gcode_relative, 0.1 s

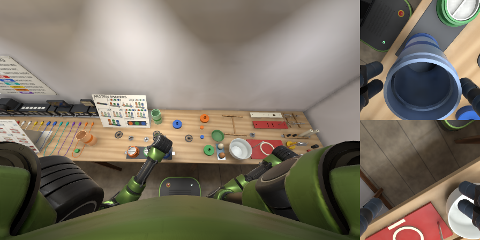R 190 -520 213, 0 0 -100, 48 88 0, 88, tips 0 -53 145, 12 52 147, -12 52 147. L 353 117 176, -1 -1 -100, 86 50 -2, 86, tips 0 53 145, 12 -50 147, -12 -51 147. Base. Camera 98 0 968, 51 0 -86, 0 -100 0

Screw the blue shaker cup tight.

T1 G91 G1 X0.0 Y0.0 Z0.0 A0.0 B0.0 C0.0 S88.6
T2 G91 G1 X0.5 Y-0.1 Z-0.1 A-0.1 B-0.2 C8.2 S86.5
